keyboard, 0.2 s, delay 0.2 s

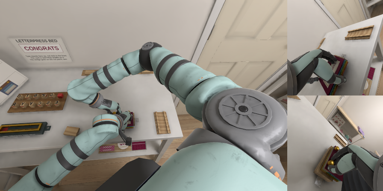R -118 548 315, 0 100 0, 100 0 -1, 14, tips 13 26 104, 18 55 105, 3 52 105. L -53 554 256, 0 100 2, -35 2 -94, 53, tips 13 -7 104, 18 -72 105, 3 -72 105. Base. Head -40 49. Camera 1416, 4 79 62, 100 -5 0

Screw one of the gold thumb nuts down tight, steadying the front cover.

R> d1 e24 x14 thumb 2 20 -9 index -1 -14 -5 middle 1 -8 -3
